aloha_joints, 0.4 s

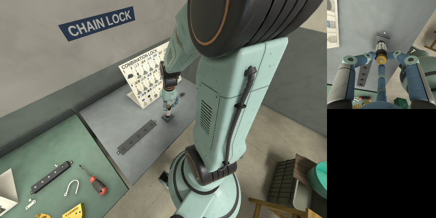R joints 26 4 132 5 38 161, 288 -148 135, -1 0 -100, -98 18 1, 31, tips 0 -24 147, 20 11 146, -20 12 146. Torso joints 282. Base. Camera 23 159 672, 41 -41 -82, -71 -71 0
[0.459, 0.071, 2.302, 0.082, 0.660, 2.806, 0.22, 0.000, -0.024, 0.147, 0.020, 0.011, 0.146, -0.020, 0.012, 0.146, 0.282, 0.000, 0.000, 0.000]

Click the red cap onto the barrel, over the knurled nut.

[0.484, 0.018, 2.269, 0.079, 0.748, 2.771, 0.32, 0.000, -0.031, 0.147, 0.026, 0.015, 0.147, -0.027, 0.015, 0.146, 0.282, 0.000, 0.000, 0.000]
